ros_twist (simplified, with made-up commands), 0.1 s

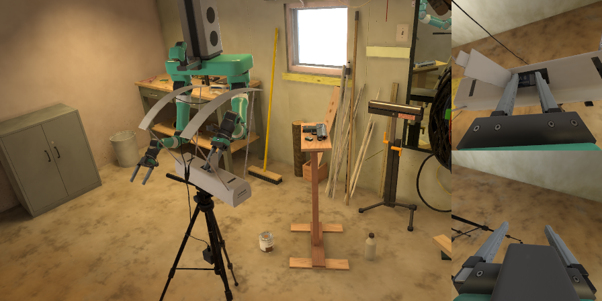R 534 -200 949, 84 0 -54, 0 -100 0, 80. L 596 348 1159, 73 -14 -67, -33 -93 -16, 36. Base. Camera 1672 1160 1878, -75 -50 -43, -50 86 -13

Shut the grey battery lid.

right_twist: {linear: {x: 0.000, y: 0.000, z: 0.000}, angular: {x: 0.00, y: 0.00, z: 0.00}}
right_gripper: {position: 0.080}
left_twist: {linear: {x: -0.017, y: -0.010, z: 0.089}, angular: {x: -0.36, y: 0.01, z: 0.09}}
left_gripper: {position: 0.036}
cmd_vel: {linear: {x: 0.000, y: 0.000}, angular: {z: 0.00}}
